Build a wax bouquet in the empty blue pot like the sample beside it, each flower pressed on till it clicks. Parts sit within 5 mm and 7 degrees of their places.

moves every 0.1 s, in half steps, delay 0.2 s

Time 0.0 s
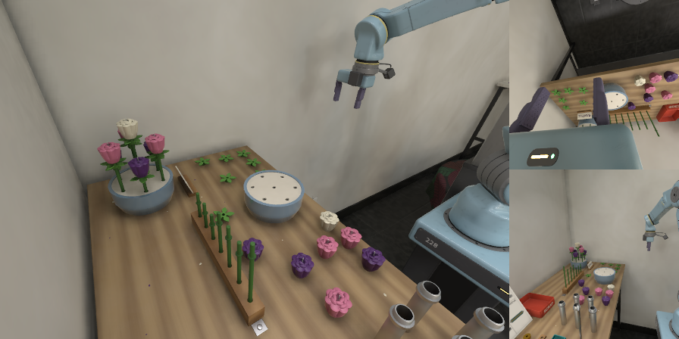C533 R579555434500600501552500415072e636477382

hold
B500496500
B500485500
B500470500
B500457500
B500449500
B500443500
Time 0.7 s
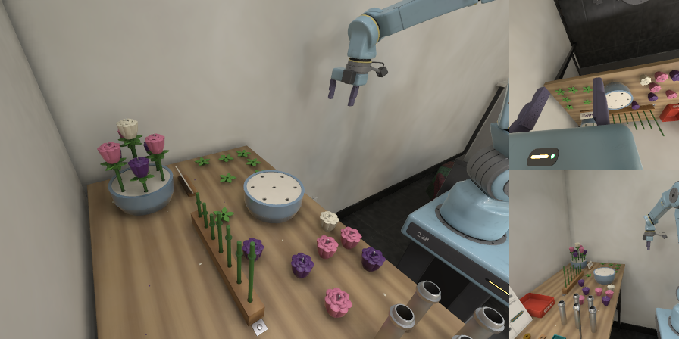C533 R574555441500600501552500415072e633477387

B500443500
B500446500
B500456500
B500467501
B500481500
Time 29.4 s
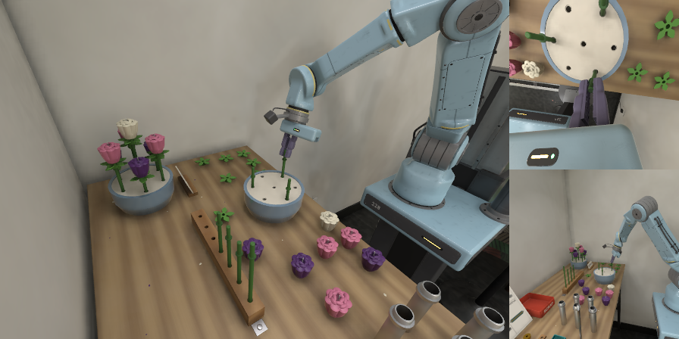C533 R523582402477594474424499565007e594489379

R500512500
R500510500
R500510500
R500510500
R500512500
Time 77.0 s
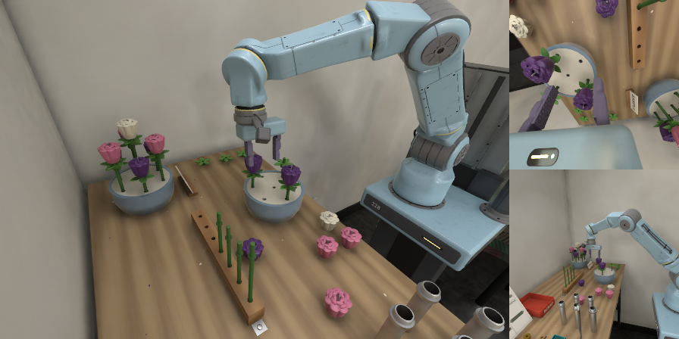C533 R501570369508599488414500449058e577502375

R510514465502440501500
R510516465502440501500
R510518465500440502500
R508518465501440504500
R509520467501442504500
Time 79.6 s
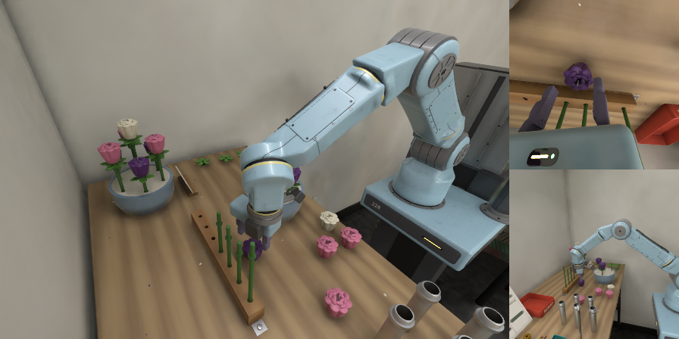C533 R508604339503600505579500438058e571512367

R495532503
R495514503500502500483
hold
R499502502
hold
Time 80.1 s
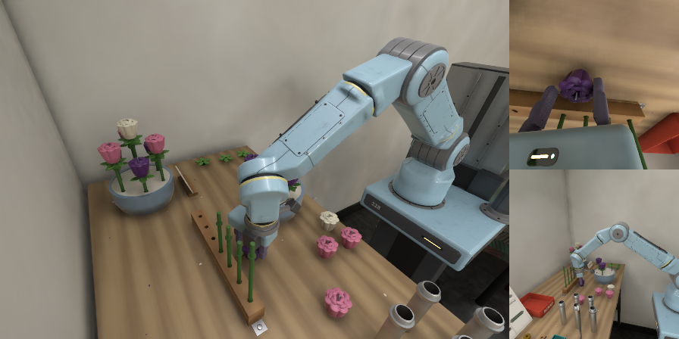C533 R507611340503600504579500438058e568516366

hold
hold
R500500500500498500492
hold
hold
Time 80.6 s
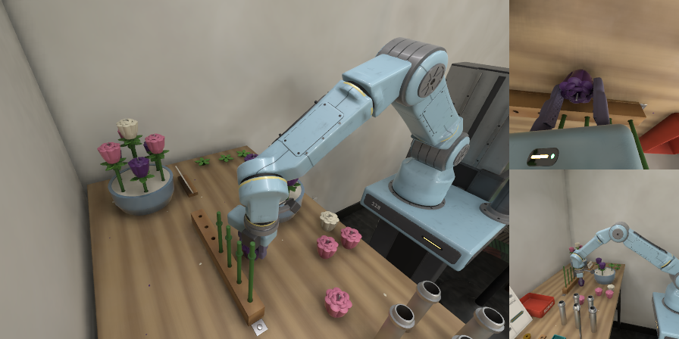C533 R506611340503600504579500438045e568516366

R500488500500500500504
R500470500
R501446504500502500500
R504426509500504500500
R509410520500504500500
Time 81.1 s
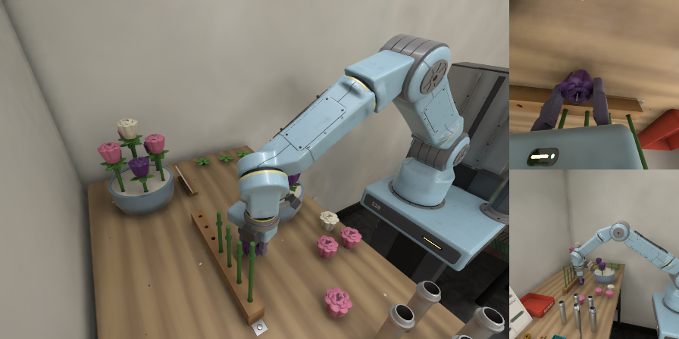C533 R506607340503600504579500439044e569515367

R512408532500506500500
R515410544500508500500
R519414553500508500500
R521420563500508500500
R523428569500508500500
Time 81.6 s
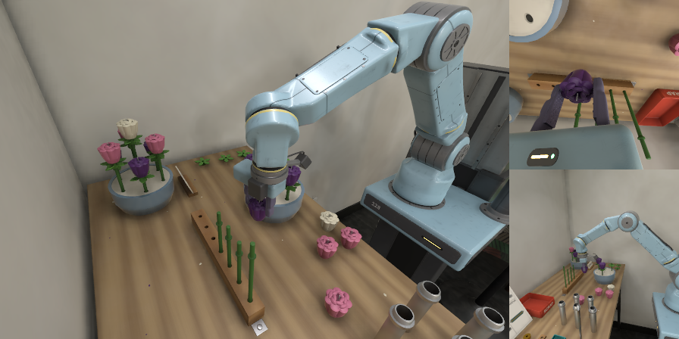C533 R509583348503600504575500434044e577503374

R526438574500508498500
R527444580500510498500
R529454586500510500500
R529462588502508500500
R532476591502508500500
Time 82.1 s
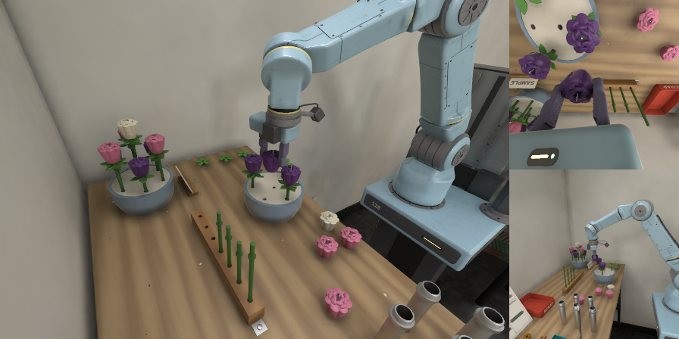C533 R516565368503600503569500428044e588490386

R533490593500508500500
R530514590500508500500
R524536576500506500500
R516552548
R508554527
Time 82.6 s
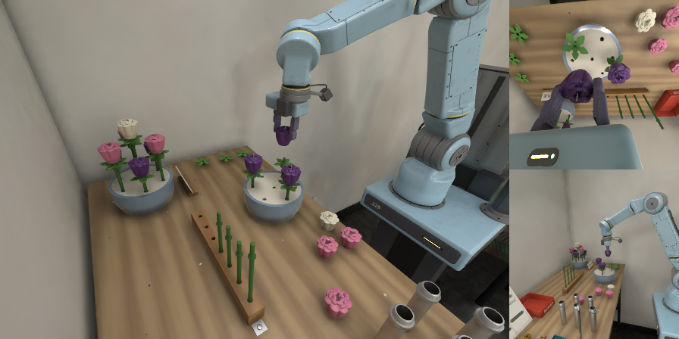C533 R525563392504600503564500423044e599482397

R502544510
R501530504
hold
hold
R500500500
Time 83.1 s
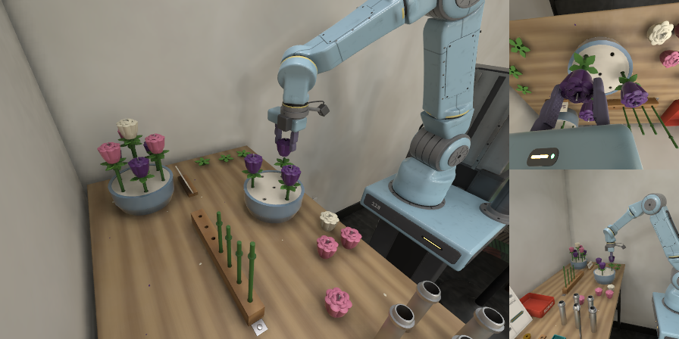C533 R527574398504600503564500423045e596483399

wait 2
R500502500
R501506498
R503510497
R501510498
R500510500
R500510500
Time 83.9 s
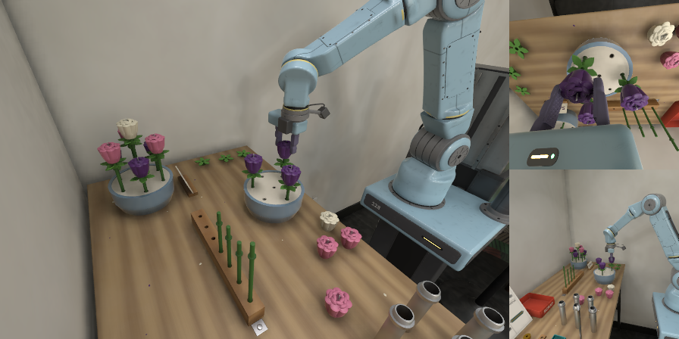C533 R527576397504600503564500423045e596483399

R500510500
R500510500
R500508500
hold
hold
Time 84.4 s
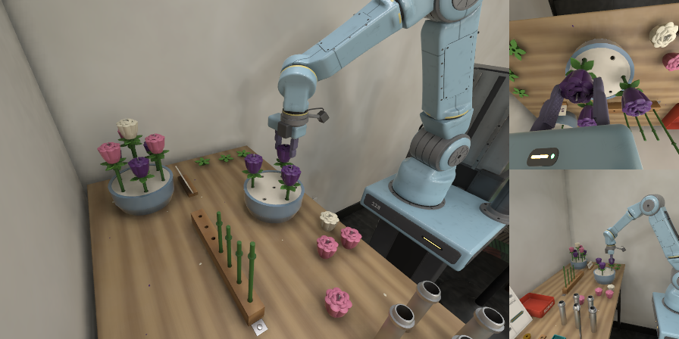C533 R527579397504600503564500423045e595484398

hold
hold
hold
R500508500
R500514500
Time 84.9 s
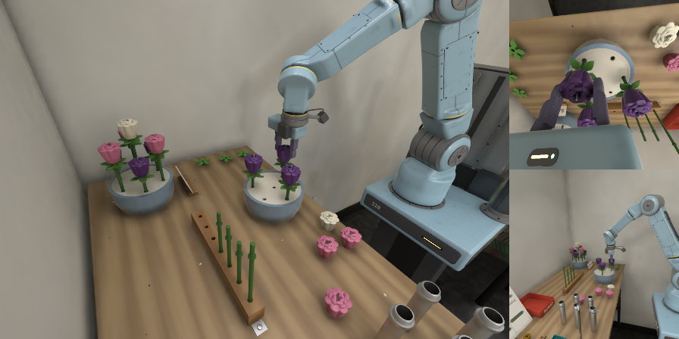C533 R527579397504600503564500423045e594484398

R500518500
R500522500
R502522500
R502522500499502496500
hold
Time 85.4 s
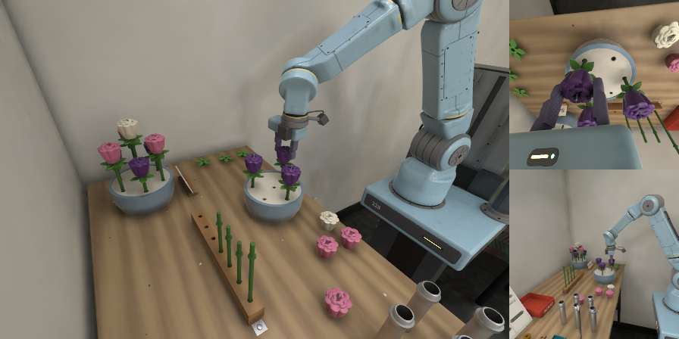C533 R527580397502600504564501423045e594484398

hold
R502510500
R502500500497500497513
hold
R502498500
R500498500500500498500
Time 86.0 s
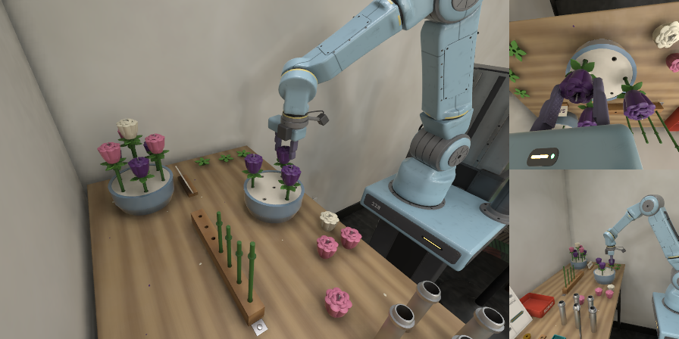C533 R527580397503600504563501422047e594484398

hold
hold
R503490495
R506476490
R503456487
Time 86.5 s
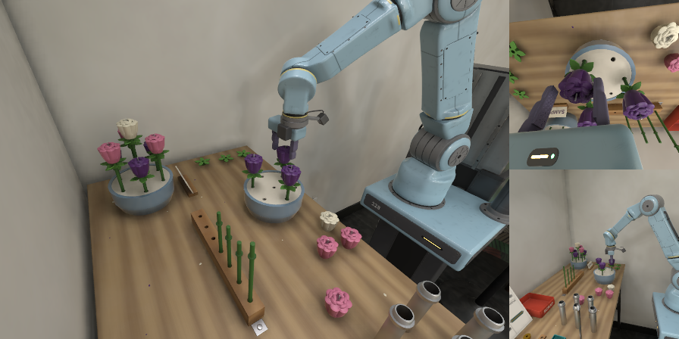C533 R527580397504600504563500422058e594484398

R496444482500502500500
R483444463501522498500
R474454442502542493500e485512464
R470468433504554493500
R472478433504558493463
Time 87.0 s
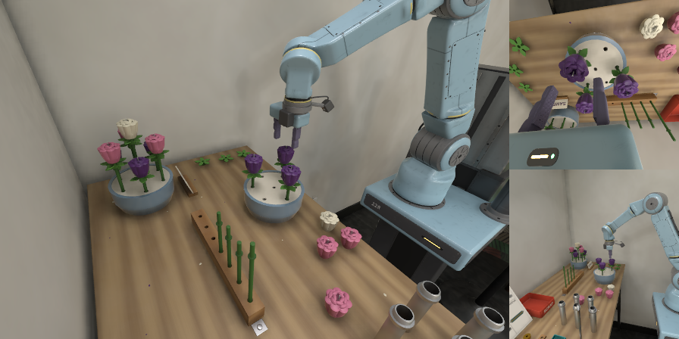C533 R526568392504600504557501418058e598482397

R472484437502560491500
R473488437500560492500
R474490436500560492500
R475492440500558492500
R474496442498560492500
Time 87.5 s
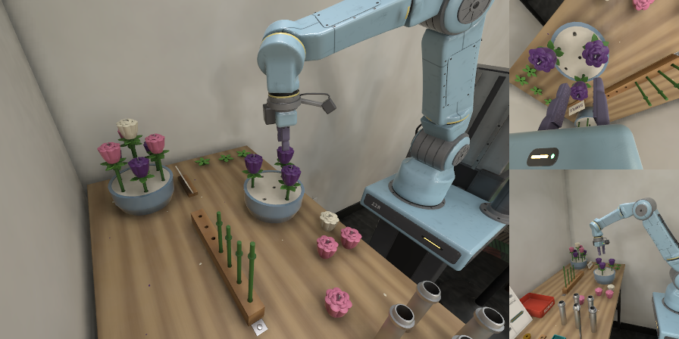C533 R519562376512599502512501401037e590489386

R476496442496560493500
R475496440496560493500
R473498441496558493500
R473500441494560493500
R473502441492560494500
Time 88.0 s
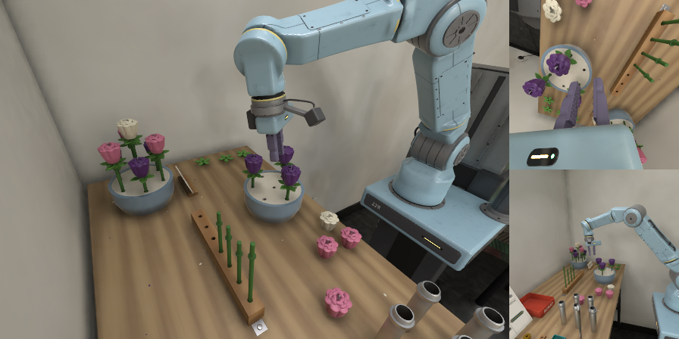C533 R512560358518598491452501412021e582497377

R473502441493558496500
R471504439493558496500
R470506435493560498500
R466510434491560498500
R467516430491558498500
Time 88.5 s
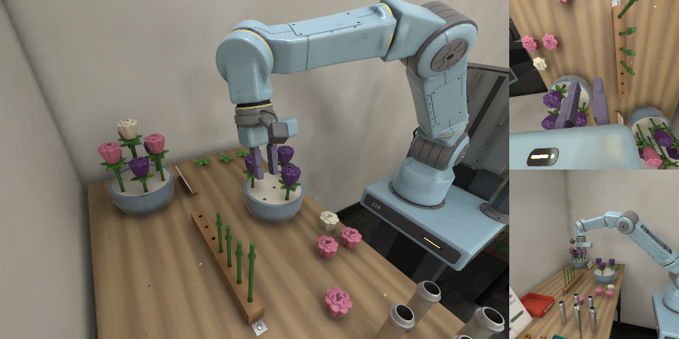C533 R504561342514596476413501451021e577505370

R465522430492556500500
R469532440494542501500e494540458
R477540454496524501500
R486538475498512500500
R496526493
